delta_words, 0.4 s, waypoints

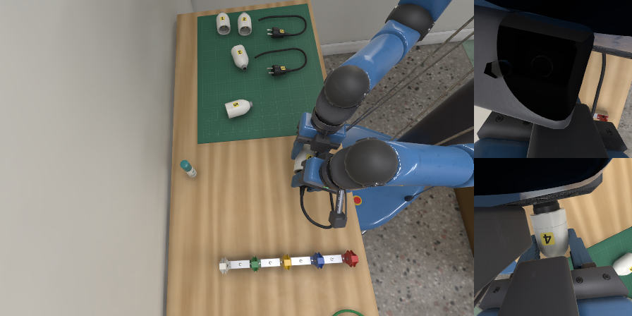R 120 619 230, -19 96 -23, -97 -14 21, 49. L 106 610 155, -31 95 10, 92 33 -22, 31. Base. Camera 752, -8 93 35, 100 9 0

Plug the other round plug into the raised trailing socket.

R left 3 up 3 near 14 tipnear 1 close 10 L right 3 away 13 tipaway 1 cw 1 close 31 B500500500
